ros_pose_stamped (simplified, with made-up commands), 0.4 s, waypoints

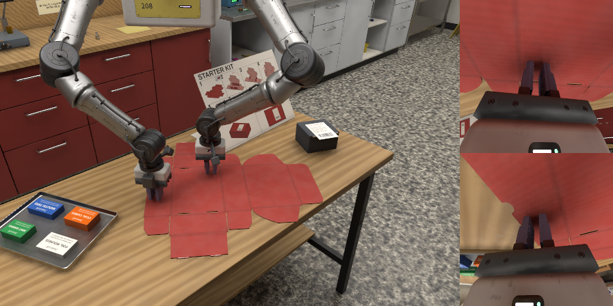R 439 4 23, -1 0 -100, 8 100 0, 13. L 291 154 24, 0 0 -100, 10 -99 0, 13. Base. Camera 1319 316 740, -84 -8 -53, -10 100 0
right_pose: {position: {x: 0.4386, y: 0.0038, z: 0.0230}, orientation: {x: -0.038, y: -0.999, z: 0.002, w: 0.004}}
right_gripper: {position: 0.0133}
left_pose: {position: {x: 0.2913, y: 0.1535, z: 0.0245}, orientation: {x: -0.999, y: -0.052, z: -0.001, w: 0.001}}
left_gripper: {position: 0.0133}
base: {forward: 0.0000, left: 0.0000, turn_left: 0.000}

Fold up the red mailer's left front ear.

right_pose: {position: {x: 0.4390, y: 0.0035, z: 0.0110}, orientation: {x: -0.038, y: -0.999, z: 0.002, w: 0.002}}
left_pose: {position: {x: 0.2916, y: 0.1534, z: 0.0127}, orientation: {x: -0.999, y: -0.052, z: -0.003, w: 0.000}}
